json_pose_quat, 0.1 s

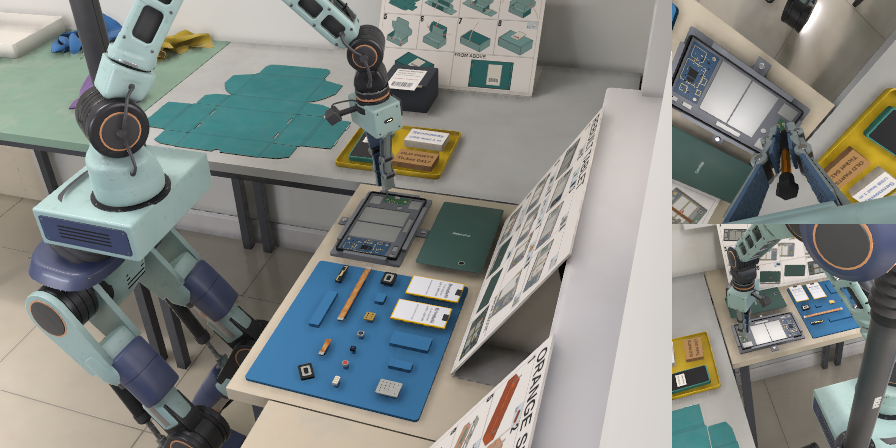R 436 267 842, 6 6 -100, -77 63 0, 11. Base. Camera 889 -959 1642, -35 75 -57, 93 37 -8
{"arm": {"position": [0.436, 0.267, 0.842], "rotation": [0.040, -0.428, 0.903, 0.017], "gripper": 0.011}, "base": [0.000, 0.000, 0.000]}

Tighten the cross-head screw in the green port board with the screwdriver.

{"arm": {"position": [0.436, 0.265, 0.836], "rotation": [0.036, -0.382, 0.923, 0.010], "gripper": 0.006}}
